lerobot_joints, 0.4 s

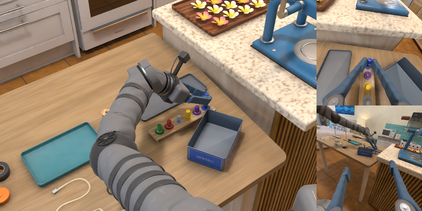R joints -25 34 21 124 -90 69 -106, 400 -249 146, 53 83 -18, 82 -45 34, 124. L joints 66 30 -73 51 -78 61 -85, 739 137 65, 30 -72 -63, -93 -38 0, 14. Camera -194 350 935, 72 -6 -69, -10 -99 -2
{"right_j1.pos": -25.3, "right_j2.pos": 34.0, "right_j3.pos": 21.4, "right_j4.pos": 123.8, "right_j5.pos": -90.3, "right_j6.pos": 69.0, "right_j7.pos": -106.2, "right_grip.pos": 100, "left_j1.pos": 65.9, "left_j2.pos": 29.6, "left_j3.pos": -72.8, "left_j4.pos": 50.5, "left_j5.pos": -78.3, "left_j6.pos": 60.9, "left_j7.pos": -85.4, "left_grip.pos": 11}

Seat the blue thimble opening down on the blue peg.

{"right_j1.pos": -25.2, "right_j2.pos": 34.0, "right_j3.pos": 21.4, "right_j4.pos": 123.7, "right_j5.pos": -90.3, "right_j6.pos": 69.0, "right_j7.pos": -106.2, "right_grip.pos": 100, "left_j1.pos": 64.3, "left_j2.pos": 28.5, "left_j3.pos": -71.2, "left_j4.pos": 47.7, "left_j5.pos": -76.5, "left_j6.pos": 61.3, "left_j7.pos": -89.0, "left_grip.pos": 8}
